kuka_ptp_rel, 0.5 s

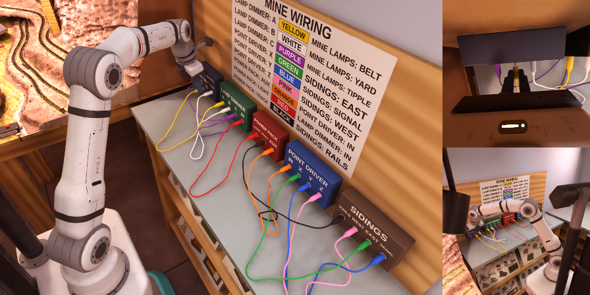R joints -38 26 80 -10 63 41, 574 351 89, 25 -1 -97, 0 -100 1, 10. Torso joints 311. Camera 150 -527 727, 36 62 -69, 86 -52 -2

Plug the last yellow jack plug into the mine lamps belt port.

PTP_REL {A1 1.35, A2 2.79, A3 -4.42, A4 0.48, A5 1.44, A6 -1.78}
GRIP(0.4)
